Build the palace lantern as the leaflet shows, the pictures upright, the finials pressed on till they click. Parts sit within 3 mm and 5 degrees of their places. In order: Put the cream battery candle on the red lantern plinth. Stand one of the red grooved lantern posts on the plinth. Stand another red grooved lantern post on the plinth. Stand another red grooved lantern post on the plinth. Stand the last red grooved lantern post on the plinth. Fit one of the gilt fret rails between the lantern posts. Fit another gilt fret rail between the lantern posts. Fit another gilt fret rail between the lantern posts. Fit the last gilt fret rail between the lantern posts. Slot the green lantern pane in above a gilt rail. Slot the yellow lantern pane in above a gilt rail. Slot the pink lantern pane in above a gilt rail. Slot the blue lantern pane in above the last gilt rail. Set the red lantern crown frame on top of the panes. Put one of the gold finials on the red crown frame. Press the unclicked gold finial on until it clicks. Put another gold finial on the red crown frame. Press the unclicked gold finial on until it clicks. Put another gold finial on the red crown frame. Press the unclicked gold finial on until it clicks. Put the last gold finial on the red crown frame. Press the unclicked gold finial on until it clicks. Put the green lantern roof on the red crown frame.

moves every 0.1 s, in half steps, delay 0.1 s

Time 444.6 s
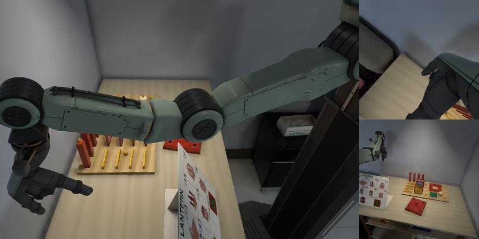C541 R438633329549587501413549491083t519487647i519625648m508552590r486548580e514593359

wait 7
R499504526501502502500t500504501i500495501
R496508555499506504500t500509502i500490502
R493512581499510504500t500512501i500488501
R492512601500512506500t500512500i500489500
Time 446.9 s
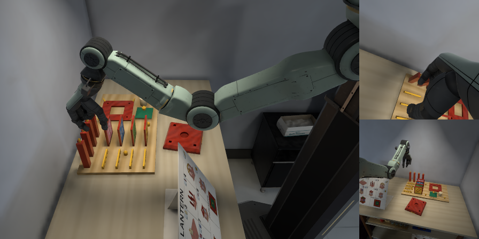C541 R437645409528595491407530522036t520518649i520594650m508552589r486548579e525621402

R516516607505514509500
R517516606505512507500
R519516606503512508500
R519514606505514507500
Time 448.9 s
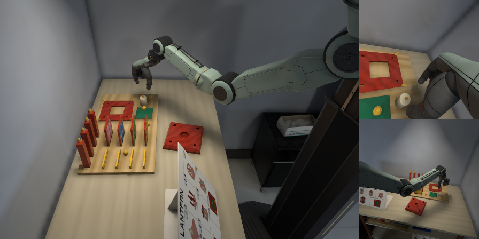C541 R464680516501600499424501565038t519517649i520595650m508552590r486548579e551629442

R499530498503500501500
R499510498
hold
hold
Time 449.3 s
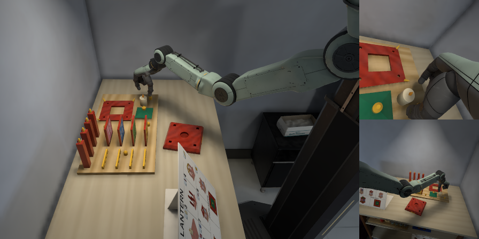C541 R464684516500600500424501565038t519517649i520595650m508552590r486548579e552630441

hold
hold
R494520500t500504500i500497500
R487542505503500501500t500506500i500495500
R491550503
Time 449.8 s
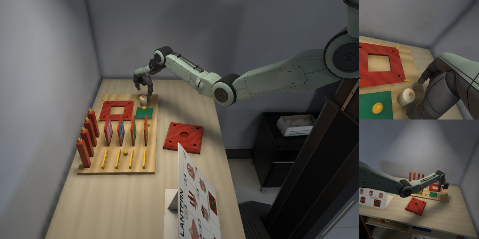C541 R463688516500600500424500565035t519519649i520593650m508552590r486548579e551628442

R496548499t500504500i500496500
R499536498t500504500i500496500
R502522499i500496500
Rt500504500i500496500
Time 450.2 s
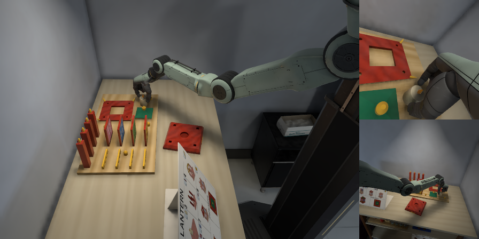C541 R462697516500600501424500565026t519525649i520588650m508552590r486548579e550627442

R500502500t500504500i500496500
Rt500504500i500496500
Rt500505500i500496500
Rt500505500i500496500
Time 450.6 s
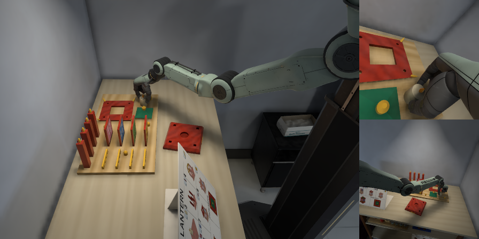C541 R462698517500600501424499565020t519529649i520584650m508552590r486548579e550627442

Rt500501500i500499500
R500502500t500505499i500494499m500500498r500500499
Rt501509498i501490498m500499496r500500496
Rt501511497i501489497
R500498500t501513497i502488497m500500496r500500496
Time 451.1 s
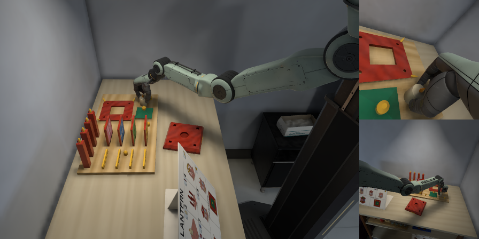C541 R462698517500600501424499565017t520531649i520583650m508552587r486548577e550627442

R503476497m500500496r500500497
R505452492m500500496r500501497
R517448481m500500496r500501497
R528452471
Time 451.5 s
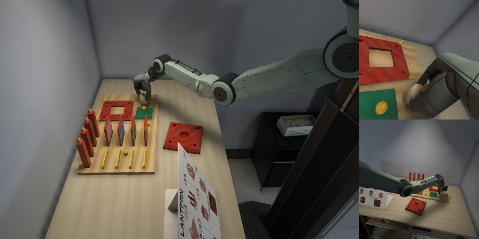C541 R463691515499600501424499565017t519531649i520582650m508552582r486549573e553632439

R532456465m500500496r500501497
R539466456
R548478446
R554486438m500501498r500501498
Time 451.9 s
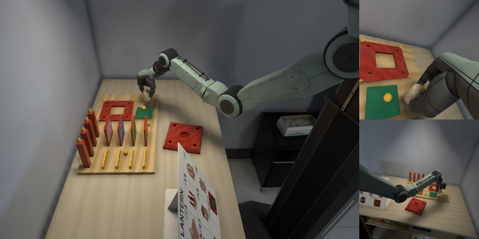C541 R471682507499600502424498565017t519531649i520582650m508552578r486550569e561643431

R561492429
R570498423
R573504420
R575506419497500497500
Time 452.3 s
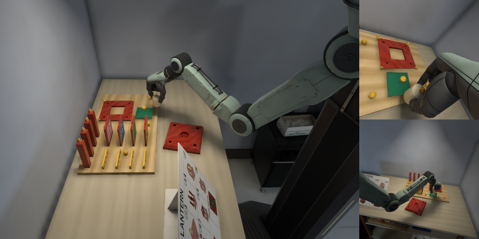C541 R485681491499600502424498565017t519531649i520582650m508553576r486551568e574655418

R574506418
R572508418
R572512418
R570518423
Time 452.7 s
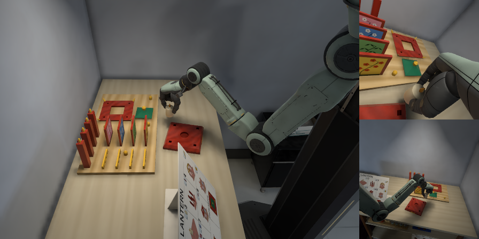C541 R503682470499600501424498565017t519531649i520582650m508553576r486551568e589662404

R564530430
R552540443
R531544468
R510538488497500499500
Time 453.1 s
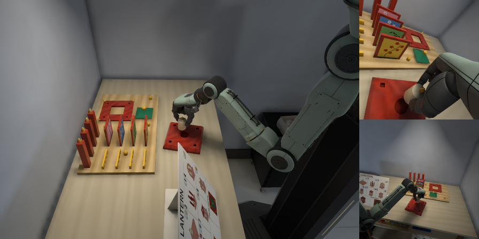C541 R514689458500600501424499565017t519531649i520582650m508553576r486551568e603665392

R501522497
hold
hold
hold
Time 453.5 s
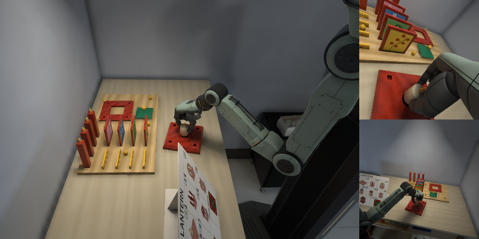C541 R514693458500600500424500565017t519531649i520582650m508553576r486551568e603665391

hold
R503502501
R504506501
R502512499501500497500
